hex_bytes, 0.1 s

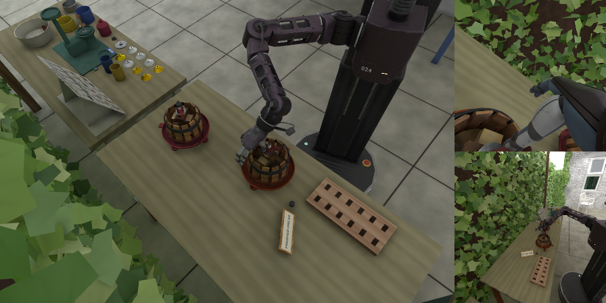R 27 884 561, -8 99 -6, -82 -10 -57, 81, tips 17 -10 103, 20 90 104, 6 90 105, -9 33 55, -18 34 49. Base. Camera 1082, -5 83 55, 100 7 0

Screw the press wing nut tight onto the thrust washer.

7CB76D7EF8008008000007E980680A800800800800800800800800800800800800800800800
